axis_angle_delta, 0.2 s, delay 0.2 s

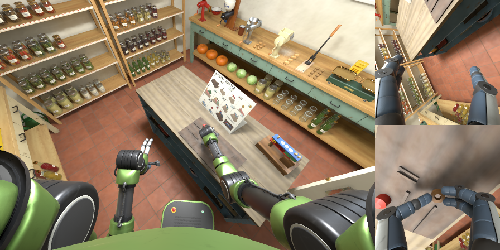R 589 -95 35, 0 0 -100, -99 13 0, 17, tips 0 -18 129, 12 15 131, -12 17 131. L 370 222 270, 69 0 -72, -72 0 -69, 126, tips 0 75 145, 12 -74 147, -12 -74 147. Base. Camera 103 5 987, 54 3 -84, 6 -100 0

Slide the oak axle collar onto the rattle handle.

right position: -0.6 -12.7 5.2; rotation: 0.02 0.00 -1.00 15.5; gripper: 0.2; thumb: 0.0 0.4 -0.1; index: 0.0 -0.3 -0.1; middle: 0.0 -0.3 -0.1
left position: 0.0 -0.1 0.0; index: 0.0 0.0 0.0; middle: 0.0 0.0 0.0
base: 0.0 0.0 0.0
